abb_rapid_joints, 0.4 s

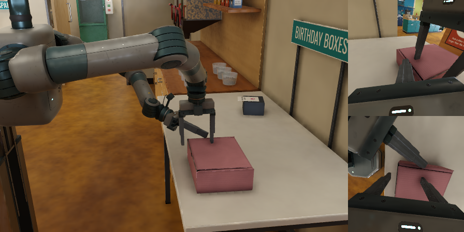R joints 100 1 -122 80 106 -60 -17, 629 55 899, 2 0 -100, 100 -1 2, 104. L joints 62 47 -101 115 -23 -44 111, 670 113 897, 83 -46 -33, -40 -89 23, 0. Torso joints 742. Base. Camera 431 -1154 1474, 8 93 -36, 100 -9 -1
T_ROB_R: MoveAbsJ [100.0,1.1,-122.4,80.1,105.8,-60.4,-17.2], vmax, fine, tool0;
T_ROB_R: g_MoveTo 104.3;
T_ROB_L: MoveAbsJ [62.5,46.5,-100.7,115.4,-22.7,-44.4,110.6], vmax, fine, tool0;
T_ROB_L: g_MoveTo 0.0;
Set_torso [742.4];
Set_base [0.0,0.0,0.0];

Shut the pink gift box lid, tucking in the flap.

T_ROB_R: MoveAbsJ [99.3,1.1,-122.0,79.2,106.6,-61.0,-18.8], vmax, fine, tool0;
T_ROB_R: g_MoveTo 104.1;
T_ROB_L: MoveAbsJ [62.6,46.4,-101.0,115.2,-22.1,-44.4,110.3], vmax, fine, tool0;
